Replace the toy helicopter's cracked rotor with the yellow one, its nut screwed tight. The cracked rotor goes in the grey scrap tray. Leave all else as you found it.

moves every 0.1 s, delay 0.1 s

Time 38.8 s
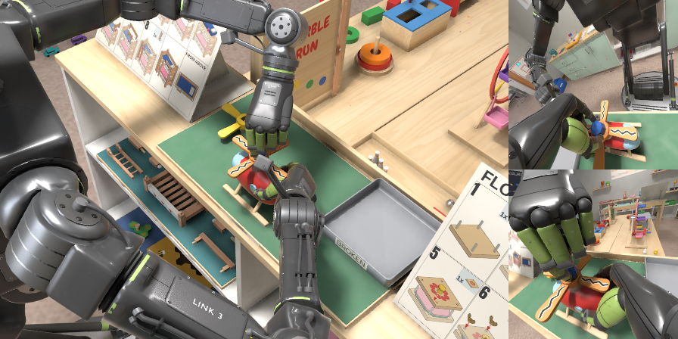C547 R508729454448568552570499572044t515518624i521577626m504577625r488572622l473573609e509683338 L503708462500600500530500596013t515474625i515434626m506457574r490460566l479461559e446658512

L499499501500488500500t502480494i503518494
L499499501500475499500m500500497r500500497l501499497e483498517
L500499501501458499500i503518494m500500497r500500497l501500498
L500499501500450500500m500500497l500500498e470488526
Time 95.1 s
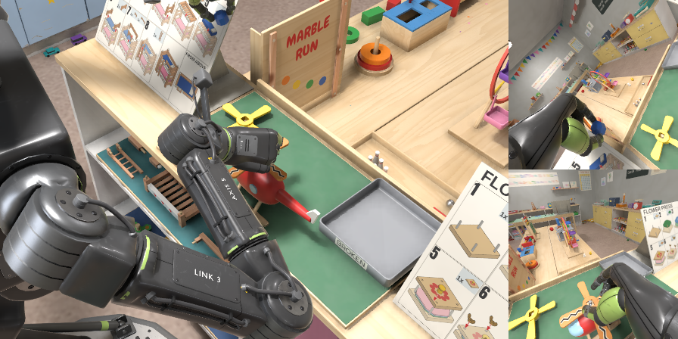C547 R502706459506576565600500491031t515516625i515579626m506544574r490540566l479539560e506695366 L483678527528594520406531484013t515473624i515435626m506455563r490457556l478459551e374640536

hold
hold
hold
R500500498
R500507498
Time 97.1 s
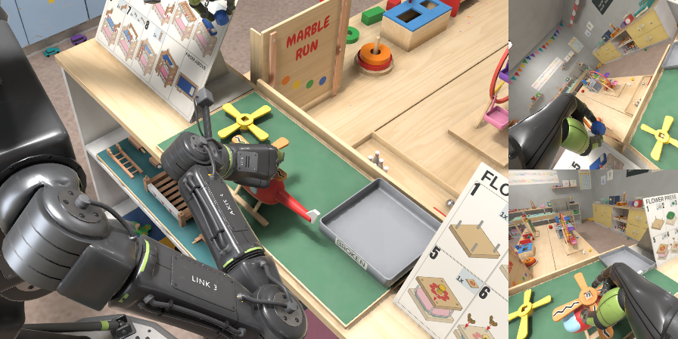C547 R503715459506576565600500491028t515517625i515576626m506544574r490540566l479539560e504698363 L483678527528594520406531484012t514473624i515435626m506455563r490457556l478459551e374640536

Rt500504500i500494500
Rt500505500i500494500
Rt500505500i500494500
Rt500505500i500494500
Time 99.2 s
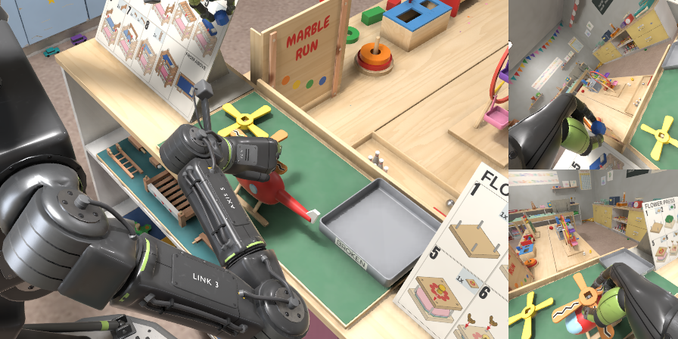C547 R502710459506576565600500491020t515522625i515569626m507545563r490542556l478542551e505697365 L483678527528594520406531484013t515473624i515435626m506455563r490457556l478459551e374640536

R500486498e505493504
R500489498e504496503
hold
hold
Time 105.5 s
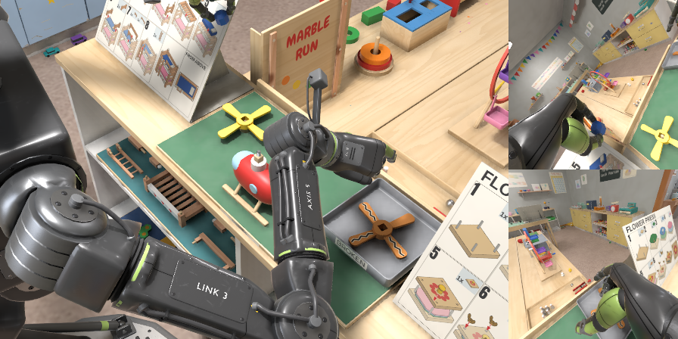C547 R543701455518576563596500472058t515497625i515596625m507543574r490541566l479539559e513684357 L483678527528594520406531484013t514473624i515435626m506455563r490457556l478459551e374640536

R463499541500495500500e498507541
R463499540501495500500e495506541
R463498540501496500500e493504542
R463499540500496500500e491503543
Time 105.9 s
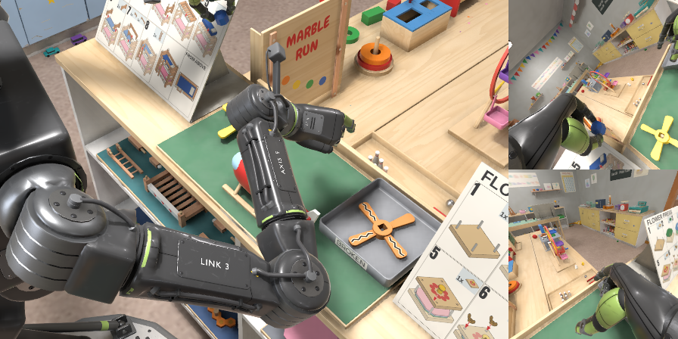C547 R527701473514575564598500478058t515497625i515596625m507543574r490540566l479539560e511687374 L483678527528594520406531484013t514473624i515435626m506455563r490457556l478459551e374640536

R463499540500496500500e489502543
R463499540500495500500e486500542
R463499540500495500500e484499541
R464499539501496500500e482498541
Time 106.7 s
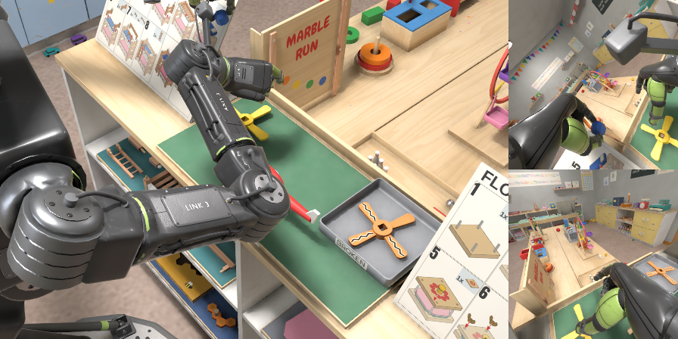C547 R498706506507576565599500490058t515497625i515596625m507543574r490540566l479539560e499682408 L483678527528594520406531484013t514473624i515435626m506455563r490457556l478459551e374640536

R487539513e492499511
R496539503e492510502
R500532498
R500521498e492514497
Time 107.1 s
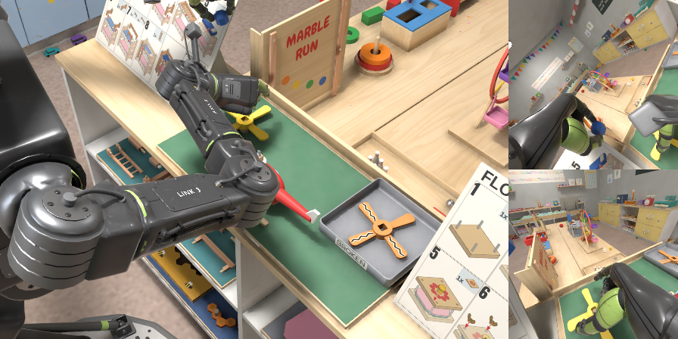C547 R495722510506576565600500491058t515497625i515596625m507543574r490540566l479539560e495684410 L483678527528594520406531484013t514473624i515435626m506455563r490457556l478459551e374640536

R499511499e494511498
R499503499
hold
hold
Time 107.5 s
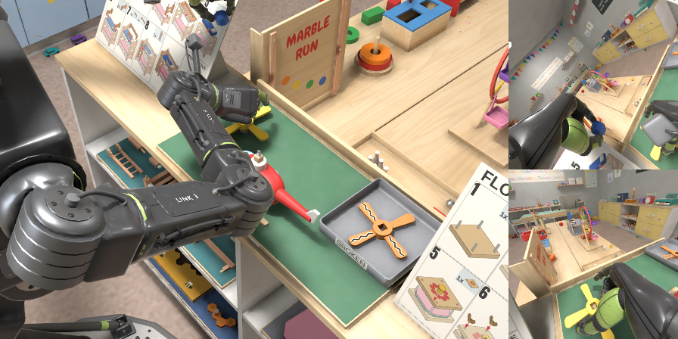C547 R495725510505576565600500491058t515497625i515596625m507543574r490540566l479539560e494687410 L483678527528594520406531484013t514473624i515435626m506455563r490457556l478459551e374640536

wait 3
R500498498
hold
hold
Lt502490498
hold
R500501498t500505500i500493500
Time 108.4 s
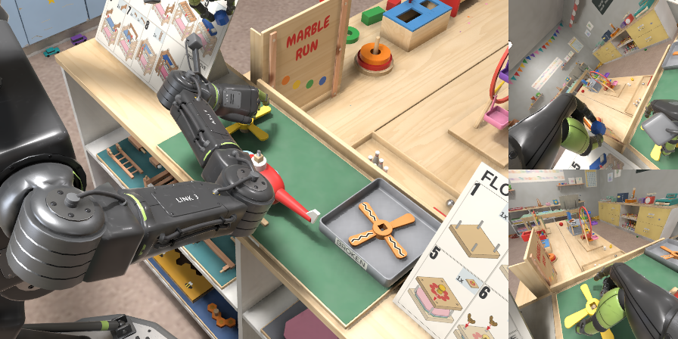C547 R495725510505576565600500491058t515497625i515596625m507543574r490540566l479539560e494687410 L483678527528594520406531484013t515473624i515435626m506455563r490457556l478459551e374640536

R501511497t500511500i500487500
R502521496501501499500t500511500i500488500
R501525496t500510500i500495500
R501523497t500503500i500495500
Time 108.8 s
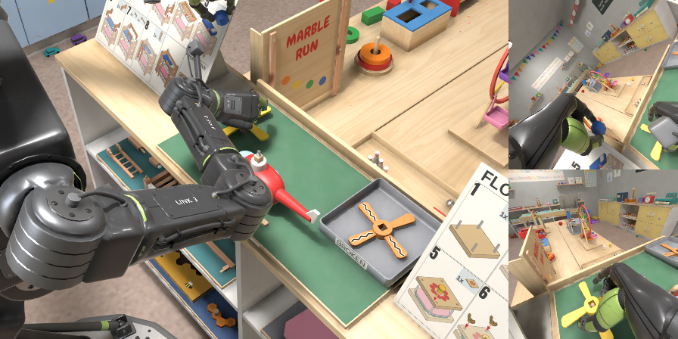C547 R496731509506575565600500491042t515507625i515584625m507543574r490540566l479539560e492691408 L483678527528594520406531484012t515473624i515435626m506455563r490457556l478459551e374640536

R500519498t500503500e495505500
R500513499t500503500
R500506499
Rt500500499i500498500
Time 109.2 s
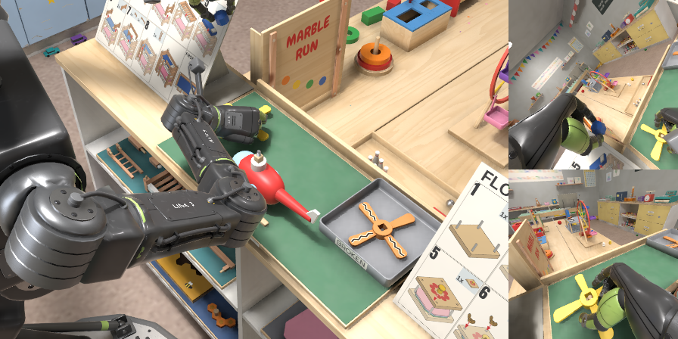C547 R496739509507575566600500490036t515511625i515580625m507543574r490540566l479539560e491693408 L483678527528594520406531484012t515473624i515435626m506455563r490457556l478459551e374640536

Rt500506499i500492499m500500499r500500499l500500499
Rt500502500i500497500m500501500r500501500l500500499
Rt500505500i500496500m500500501l500500501 Lt500491498
Rt500504501i500496501r500500501l500500501
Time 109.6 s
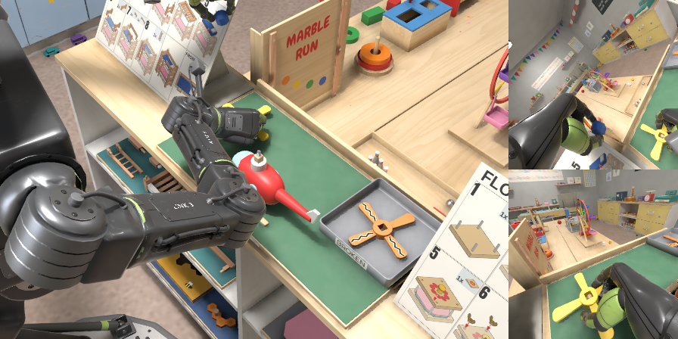C547 R496739509507575566600500490030t515515624i515576625m507544573r490540565l479539559e491693408 L483679527528594520406531484012t515473624i515435626m506455563r490457556l478459551e374640536

Rt500504500
Rt500504500i500495500
Rt500505500i500494500
Ri500494500
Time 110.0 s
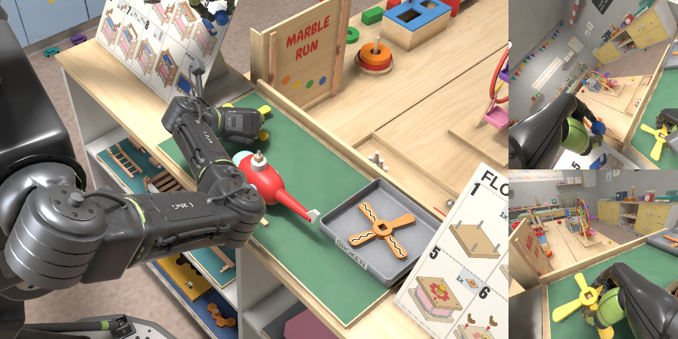C547 R496739509507575566600500490023t515519624i515571626m507543575r490540566l479539560e491693408 L483679527528594520406531484012t515473624i515435626m506455563r490457556l478459551e374640536

Rt500501500i500498500
Rt501507499i501492498m500500499r500500499l500500499
Rt501515496i502484495m500500497r500500497l501500497
Rt502521495i503480494
Rm500500497r500500497
Rt502521495i503480494m500500497r500500497l501500497
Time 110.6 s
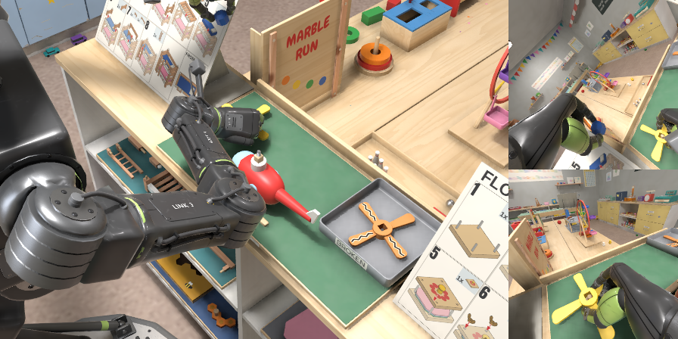C547 R496739509507575566600500490019t515522624i516568625m507543572r490540564l479539557e491693408 L483679527528594520406531484012t515473624i515435626m506455563r490457556l478459551e374640536

Rm500500497r500500497
Rm500500497r500500497
Rm500500497r500500497l500500498
hold
Rm500500497r500501497l500500498
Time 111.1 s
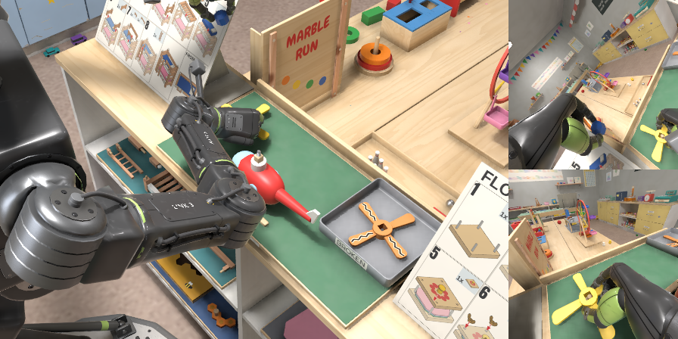C547 R496739508507575566600500490019t515522624i516568626m507543566r491540558l479539553e491693408 L483678527528594520406531484012t515473624i515435626m506455563r490457556l478459551e374640536

R499498499
R499494499
R499490499m500501498r499501499l500501499
R499487499
R499486499
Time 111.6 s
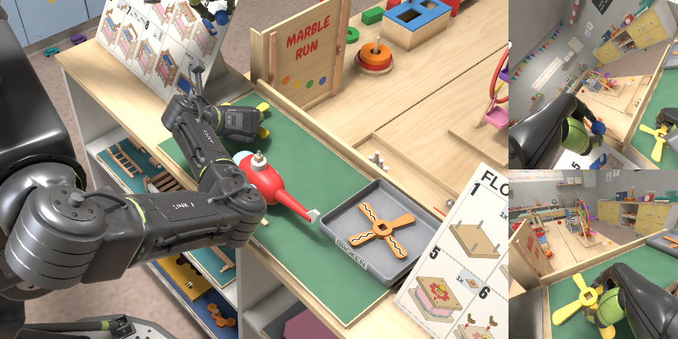C547 R496736508506575566600500491019t514522624i516568626m507544564r490541557l479540552e492692408 L483679527528594520406531484012t515473624i515435626m506455563r490457556l478459551e374640536

R500485498t504521495m500501499r500502499l500501499
R501485498
R501490499
hold
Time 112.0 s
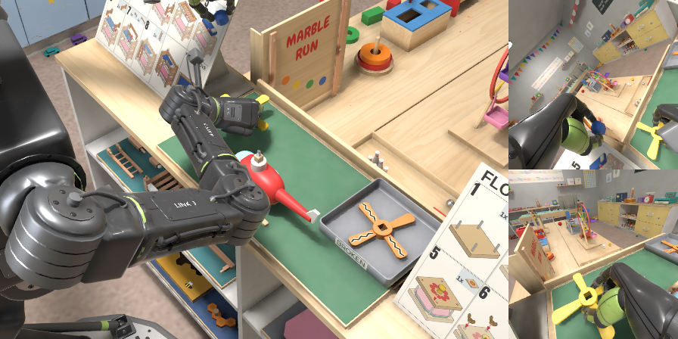C547 R496731508507575566600500491020t516522624i516568626m507545563r490543556l478541551e493690408 L483678527528594520406531484012t515473624i515435626m506455563r490457556l478459551e374640536

hold
hold
R499487498e504493502
R499474498e507488503
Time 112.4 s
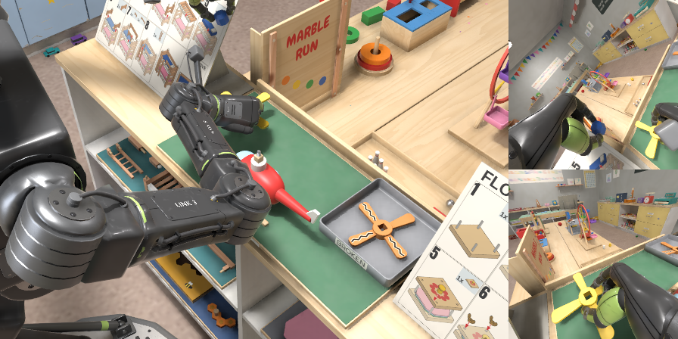C547 R495729509506575566600500491020t516522624i516568626m507545563r490543556l478541551e493689408 L483679527528594520406531484012t515473624i515435626m506455563r490457556l478459551e374640536

R500462498e509484504
R501457496e511480503
R507455488e518476496
R514460478e522479487
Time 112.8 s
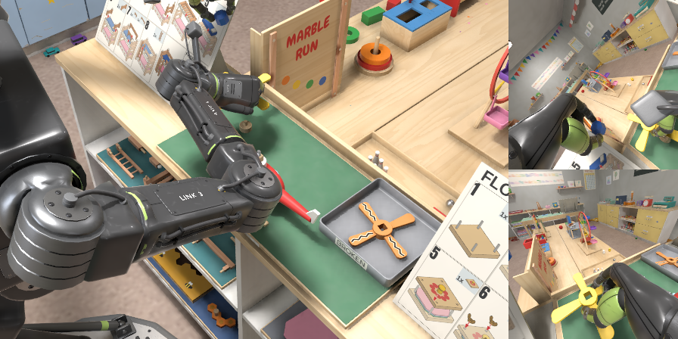C547 R497712507507575566600500491020t516522624i516568626m507545563r490543556l478541551e499681408 L483678527528594520406531484012t515473624i515435626m506455563r490457556l478459551e374640536

R522473468e524489474
R526486461e524496464
R529495457e523499457
R528500457e520500455
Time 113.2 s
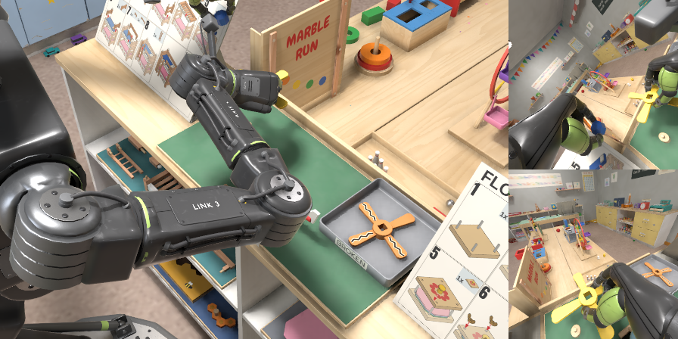C547 R507704491507575566600500490020t516522624i516568626m507545563r490543556l478541551e510678393 L483679527528594520406531485012t515473624i515435626m506455563r490457556l478459551e374640536

R525502461e515500458
R521501467e511499464
R516500475
R511500483
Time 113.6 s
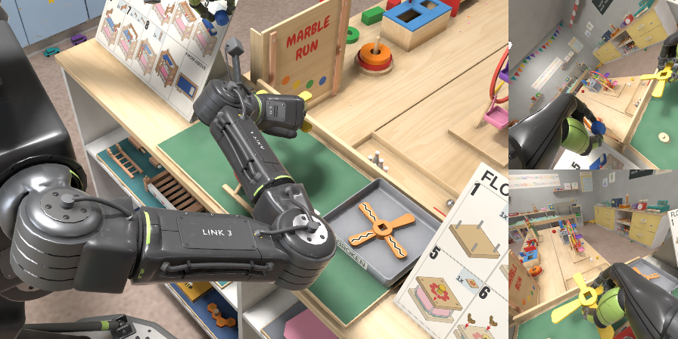C547 R517705477507575566600500490020t516522624i516568626m507545563r490543556l478541551e515678378 L483679527528594520406531484012t515473624i515435626m506455563r490457556l478459551e374641536

R506500491
hold
hold
hold
hold
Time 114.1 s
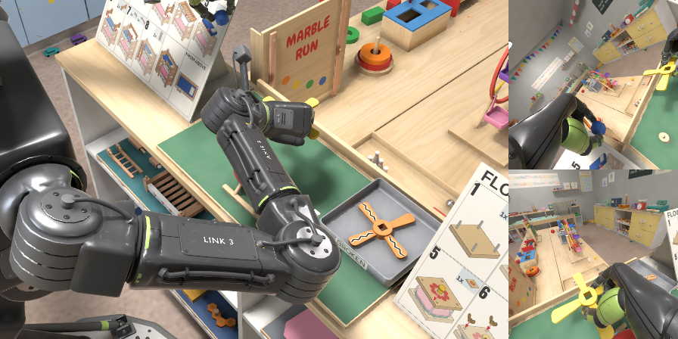C547 R518705475507575566600500491020t516522624i516568626m507545563r490543556l478541551e515678375 L483679527528594520406531484012t515473624i515435626m506455563r490457556l478459551e374641536

R493499492
R485500484
R478502477499501500500e499504491
R475503473e499504491
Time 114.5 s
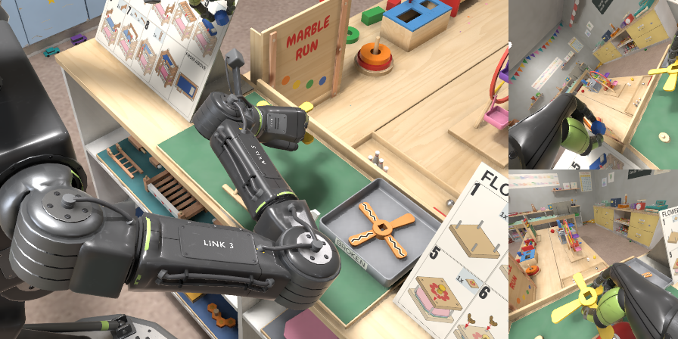C547 R513706470507576565600499490020t516522624i516568626m507545563r490543556l478541551e515679372 L483678527528594520406531484012t515473624i515435626m506455563r490457556l478459551e374640536

R474503473499501499500e498506491
R476504475499501499500e497507494
R483505482
R489509489
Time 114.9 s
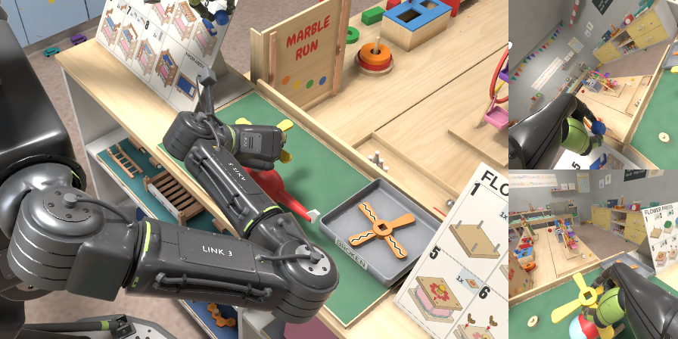C547 R503708460509576564599498489020t516522624i516568626m507545563r490543556l478541551e514682369 L483678527528594520406531484012t515473624i515435626m506455563r490457556l478459551e374640536

R495509494
R498508497
R500505499
hold
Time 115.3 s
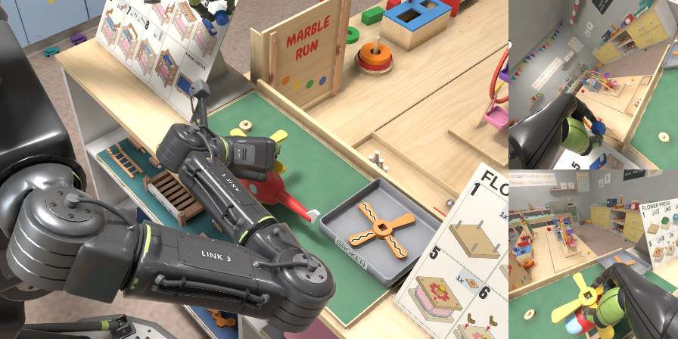C547 R502712459509576564599498489020t516522624i516568626m507545563r490543556l478541551e513684368 L483679527528594520406531484012t515473624i515435626m506455563r490457556l478459551e374640536

R499499499
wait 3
R501499499
R502500499
R502501498
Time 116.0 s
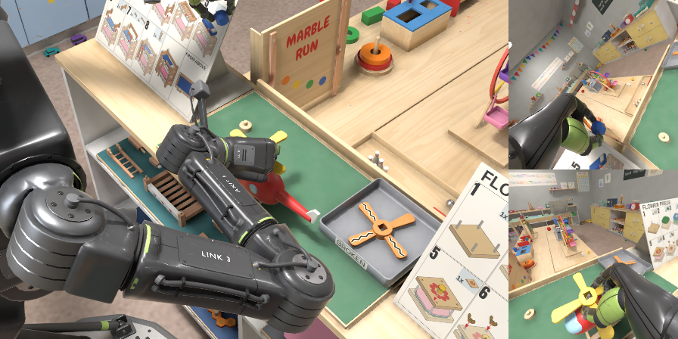C547 R502712459509576564599498489020t516522624i516568626m507545563r490543556l478541551e513684368 L483678527528594520406531484012t515473624i515435626m506455563r490457556l478459551e374640536

R501503498
R500504499
R500504499
R500504499
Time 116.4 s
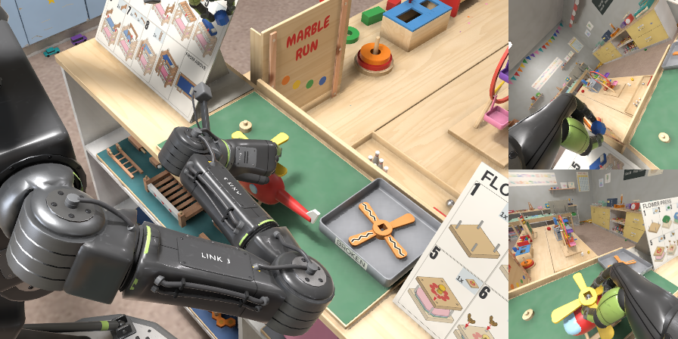C547 R503714459509576564599498489020t516522624i516568626m507545563r490543556l478541551e513685367 L483678527528594520406531484012t515473624i515435626m506455563r490457556l478459551e374640536

R500505499
R500505499
R500504499
R500503499
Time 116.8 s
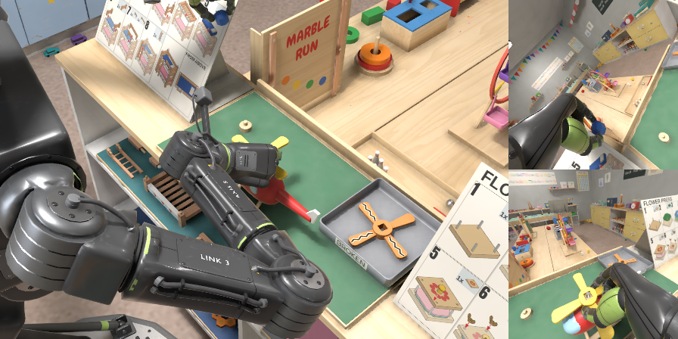C547 R503716459509576564599498489020t516522624i516568626m507545563r490543556l478541551e512686366 L483678527528594520406531484012t515473624i515435626m506455563r490457556l478459551e374640536

R500499499
hold
hold
hold
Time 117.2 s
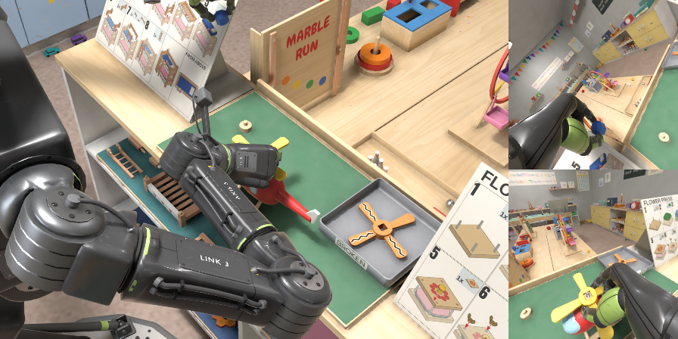C547 R503716459508576564599498489020t517522624i516568626m507545563r490543556l478541551e512686366 L483679527528594520406531484012t515473624i515435626m506455563r490457556l478459551e374640536

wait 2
R499499499t501517496i501484495l500501500
Rt500506499i500494499
Rt500499500i500501500l500499500
Rt500497500i501503500l500499500
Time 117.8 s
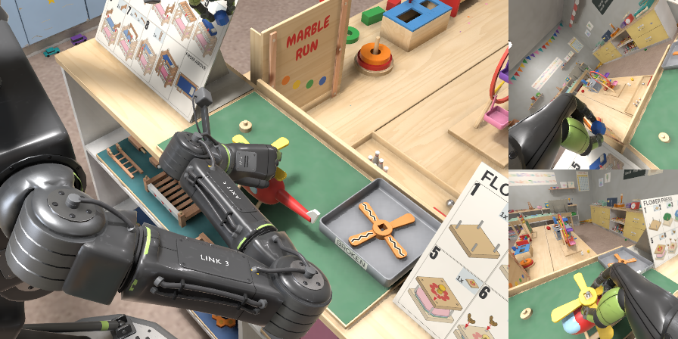C547 R503716459509576564599498489022t517521624i516570626m507545563r490543556l478541551e512686367 L483679527528594520406531484012t515473624i515435626m506455563r490457556l478459551e374640536

Rt500495500i501505500
R500497499t499485500i500517500m500499505r500500503l501499502
R500488499t499475500i499527500m500498507r500499504l501499505
R501478498500499500500t499472498i499530498m500498507r500496505l501499504
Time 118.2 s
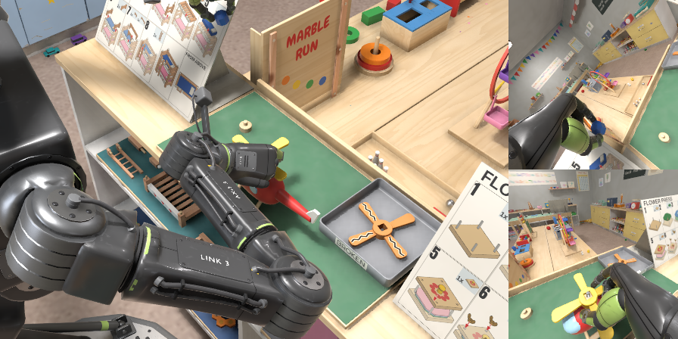C547 R503714459509576564599498489043t516507625i516586626m507544567r490543558l478540553e512686367 L483679527528594520406531484012t515473624i515435626m506455563r490457556l478459551e374640536

R503479495501494501500m500500506r500498506
R507486492502488501500m500500505r500500504l500500502
R509493490502484501500r500501503e507481461
R510496490502482501500t500499500r500500502l500500502
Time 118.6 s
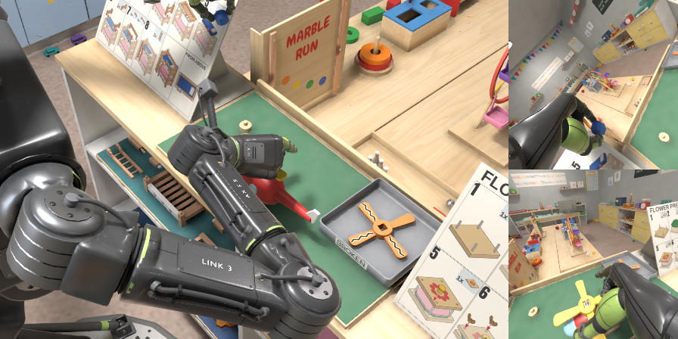C547 R505708457498575566600500504071t515488623i515605624m507543574r490541564l478540556e515679357 L483679527528594520406531484012t515473624i515435626m506455563r490457556l478459551e374640536

R510498490502482501500l500500502
R510498490503482501500r500500502
R509499490503482501500r500500501l500500502
R509498490502482501500
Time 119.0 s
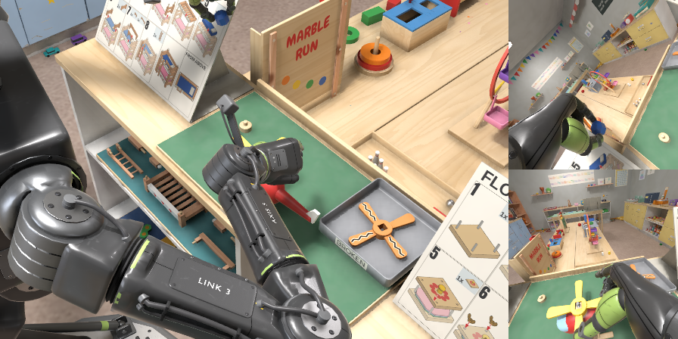C547 R508707453479573565595501530072t515488623i515605624m507543574r490540566l478539558e514672340 L483678527528594520406531484012t515473624i515435626m506455563r490457556l478459551e374640536

R510498491502482501500l501500501
R510498491502482501500
R509499491502483501500e500476486
R508498491503483501500e502471492
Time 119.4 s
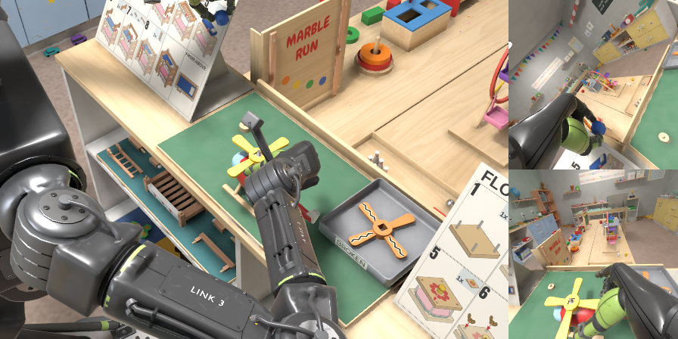C547 R512707449461571559584501554072t515488623i515605624m507543574r490540566l479540559e514664332 L483678527528594520406531484012t515473624i515435626m506455563r490457556l478459551e374640536

R508498492502484501500e504470499
R508498493502487501500e505469503
R505498495502490500500e504476504
R504498497501493500500e503484504
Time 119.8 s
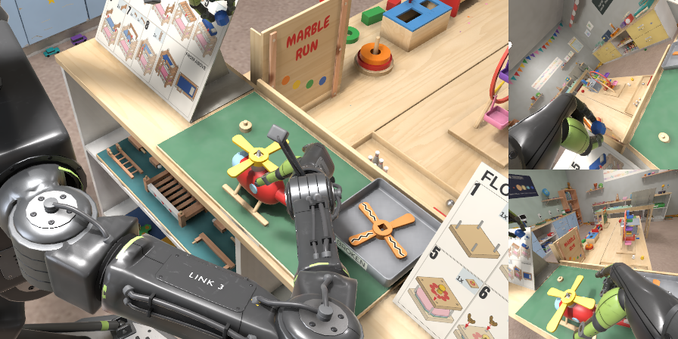C547 R514707446449568552572500570072t515488623i515605624m507543574r490540566l479540559e515652332 L483679527528594520406531484012t515473624i515435626m506455563r490457556l478459551e374640536

R501499498e502492504
R500499499500499500500
hold
hold
hold
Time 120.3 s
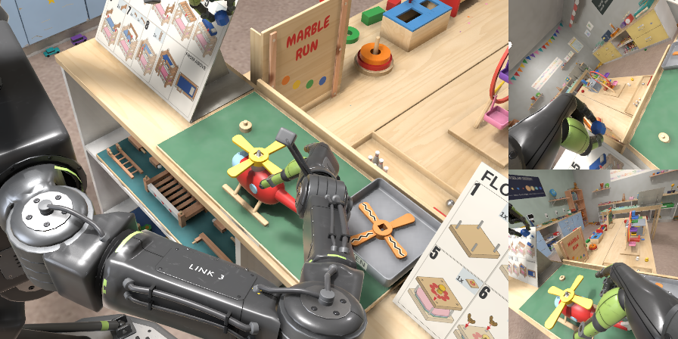C547 R515707446447568551570500572072t515488623i515605624m507543574r490540566l479540559e516650333 L483678527528594520406531484012t515473624i515435626m506455563r490457556l478459551e374640536

hold
hold
R498500500
hold
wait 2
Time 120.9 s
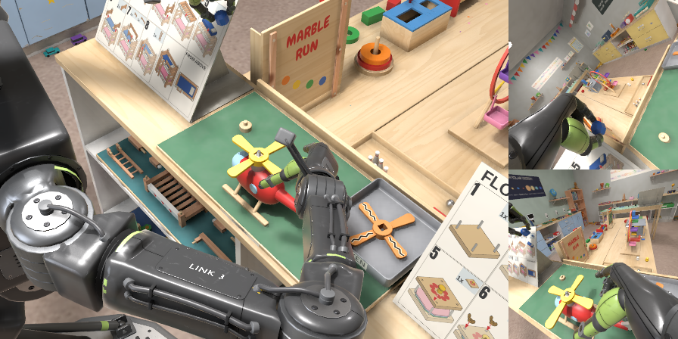C547 R515707446447568551570500572072t515488623i515605624m507543574r490540566l479540559e516650333 L483678527528594520406531484012t515473624i515435626m506455563r490457556l478459551e374640536

Rm500500501
Ri502500500m499501512r500499505l500499501
Ri504500500m498515535r499501525l501497513
Ri505501500m498537547r497526550l499508538
Ri504501500m498558538r496557550l495541547
Rm499544517r498559530l491561531
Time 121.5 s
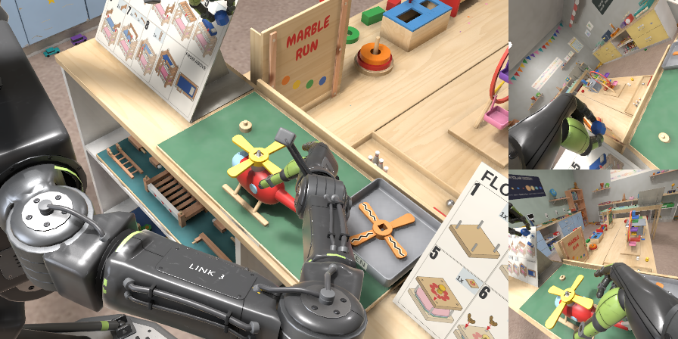C547 R515707446447568551570500572089t515488623i520606624m504576623r488561615l478546597e516650333 L483678527528594520406531484012t515473624i515435626m506455563r490457556l478459551e374640536

Rm500527502r500537508l494553508
Rm500512499r501517498l498528495
Rr500510498l501510496
Rl500506497
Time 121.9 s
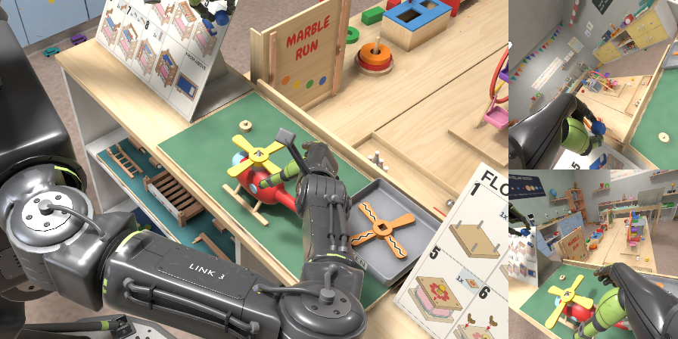C547 R515707446447568551570500572096t515487623i521606624m504605625r487603622l472600605e516650333 L483678527528594520406531484012t515473624i515435626m506455563r490457556l478459551e374640536

hold
hold
hold
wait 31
R496508503t500512502i500490502m500493500r500492500l500495503
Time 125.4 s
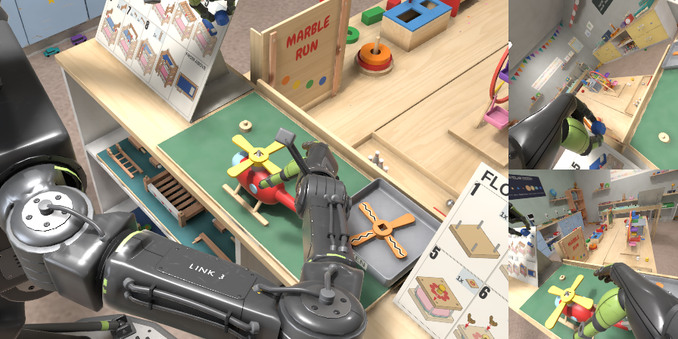C547 R515707446447568551570500572096t515488623i521606624m504606625r487607621l472604602e516650333 L483678527528594520406531484012t515473624i515435626m506455563r490457556l478459551e374640536

R493517506t500516501i500484501m500488500r500487500l500491505
R491524508t500514501m500488500r500487500l501491505
R491526509t500504500i500497500m500495500r500494500l501495502
R490526510500501500500t500502500i500499500m500495500r500496500l500496501
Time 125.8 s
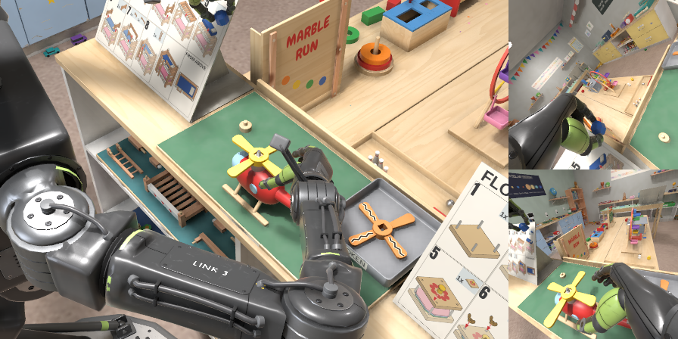C547 R512716450447568551570500572075t515503624i521591625m504594625r487593621l473594608e517656338 L483678527528594520406531484012t515473624i515435626m506455563r490457556l478459551e374640536

R490524509i500499500m500496500
R492520508
R493516507
R494513506
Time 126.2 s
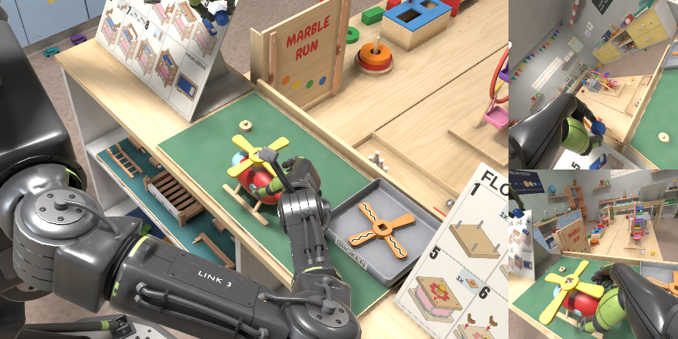C547 R508725453448568551570501571072t515503624i521590625m504590625r487591621l473589609e516668340 L483678527528594520406531484012t515473624i515435626m506455563r490457556l478459551e374640536

R495511504
R497505502
R499501500
hold
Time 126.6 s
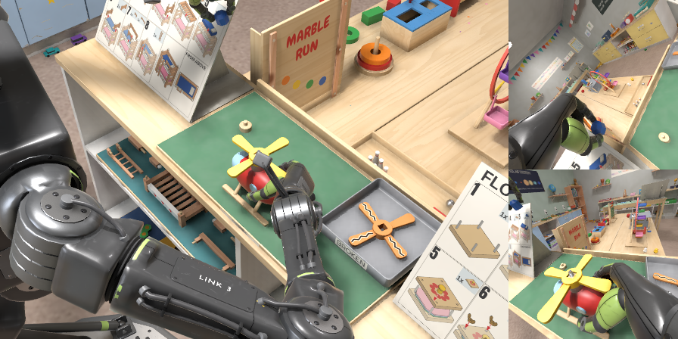C547 R507729455448568551570500571072t515504624i521590625m504590625r487591621l473589609e515672342 L483678527528594520406531484012t515473624i515435626m506455563r490457556l478459551e374640536

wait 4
R500499499
hold
hold
hold
Rt500505500i500495500m500495500r500494500l500497500 L502501490499496501500
Rl500497500 L505504481497491501500
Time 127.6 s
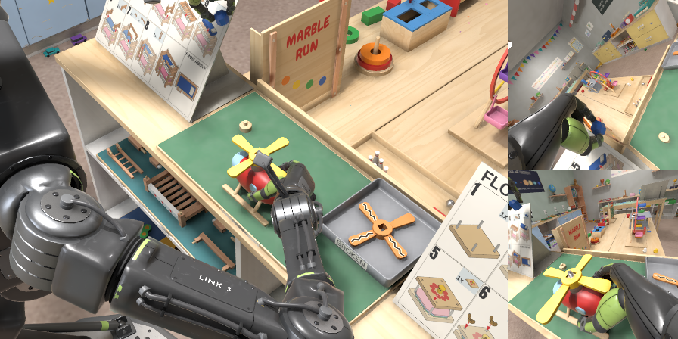C547 R507729455448568551570500571067t515506624i521587625m504588625r487588621l473586610e515672342 L484679524526594520407530480012t514473624i515435626m506455563r490457556l478459551e375640536

Rt500505500i500495500m500495500r500494500l500498500 L508507472496487502500
Rt500505500i500495500m500495500r500495500l499502499 L510510466496485502500t500491498i502510498
Rt500505500i500495500m500495500r500495500l499503498 L511510462495483502500t500490497
Ri500495500m500495500r500495500l499507498 L511510462495482503500t500488497i502513497e557491495
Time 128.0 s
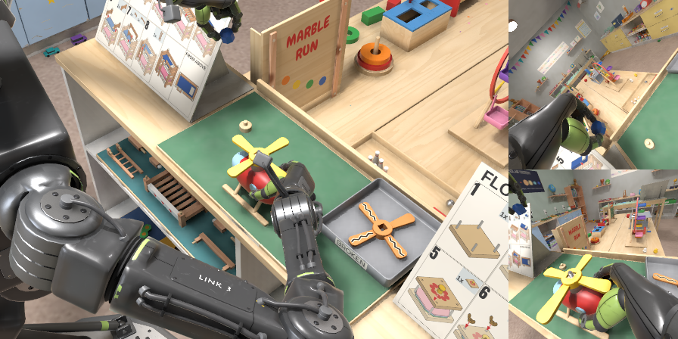C547 R507729455448568551570500571057t515511624i521582625m504582625r487582621l474582611e515672342 L487683512520596519412526460012t514473624i515435626m506455563r490457556l478459551e392638537

Rt500504500i500495500m500495500r500495500l499508498 L510511462495482503500t501486496i502515496e560490489
Rt500504500i500495500m500495500r500495500 L510511462495482503500t502485496i502516495e561494484
Rt500504500i500499500m500495500r500495500 L511511462494482503500t503483495i503518494e559498480
Rt500504500i500501500m500499500r500495500 L511510462494482502500t503481494i503520493e557500475
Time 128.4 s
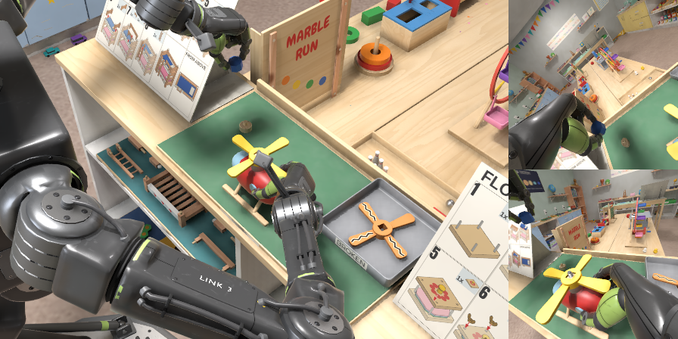C547 R507729455448568551570500571048t515515624i521578625m504578626r487576621l473590609e515672342 L492688496512598515425519437012t514472624i515435626m506455563r490457556l478459551e418635531

Rt500506500i500497500m500498500 L510511462495482502500i503519494
Rt501518497i500489499m500495499 L510510463495482502500
R499500499t502530492i499483497m500490497l500499500 L510511463494482503500e544499467
R499501500t502533490i499481496m500489496 L510511463494482503500e540490463
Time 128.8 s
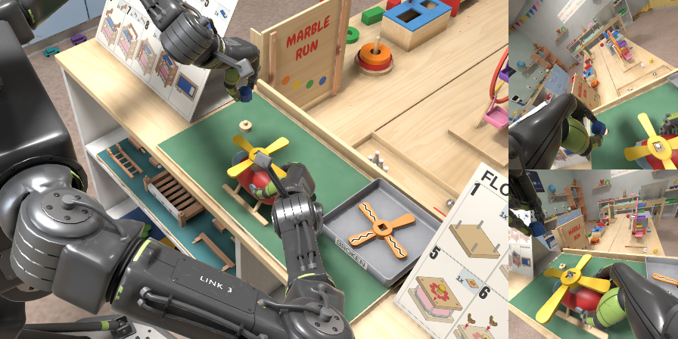C547 R507729455448568551570500571045t516518624i521578625m504577625r487573621l473589609e515672341 L497694478505600508447509416011t514472624i516435626m506455563r490457556l478459551e439636518

R499502500t502534490i499480496m500487497r500497500l500499500 L510510464495482502500e536489461
R499504500t502533490l500498501 L509510466495483502500e531501464
Rr500496499 L508512472495486502500e524509471
R499505500t501533490r500496499 L505515479496489502500e517508478
